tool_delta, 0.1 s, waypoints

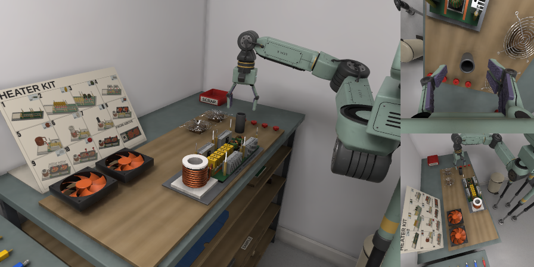R 179 383 1093, 0 100 -1, -95 0 31, 84. Base. Camera 514, 2 42 91, 100 -4 0

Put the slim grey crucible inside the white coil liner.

R493500508500499500500 B500500500
